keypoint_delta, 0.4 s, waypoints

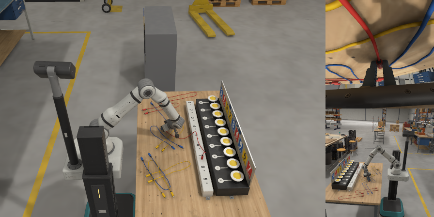R 23 1464 1643, -44 71 55, -78 0 -63, 12. Base. Camera 1480, 1 62 79, 100 -1 0

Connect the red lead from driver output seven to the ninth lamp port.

R541421455476511466499511475
